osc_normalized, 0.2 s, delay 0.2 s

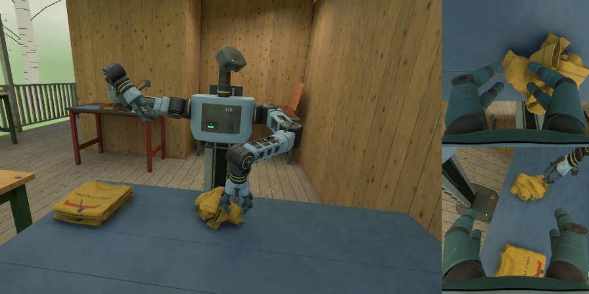R 352 -269 351, 0 64 -77, 94 26 22, 112, tips 19 -66 131, 19 66 131, -19 66 131, -19 -66 131. L 516 114 77, -27 0 -96, 0 -100 0, 38, tips 19 27 131, 19 -27 131, -19 -27 131, -19 27 131. Base. Camera 1280 122 533, -95 -9 -29, -12 99 6

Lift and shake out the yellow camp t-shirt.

[0.000, 0.000, 0.000, 0.000, 0.000, 0.000, -1.00, 0.000, 0.000, 0.000, 0.000, 0.000, 0.000, 0.000, 0.000, 0.000, 0.000, 0.000, 0.000, -0.004, 0.008, -0.014, 0.009, 0.011, -0.001, 0.32, 0.000, 0.000, 0.000, 0.000, 0.000, 0.000, 0.000, 0.000, 0.000, 0.000, 0.000, 0.000, 0.000, 0.000, 0.000]
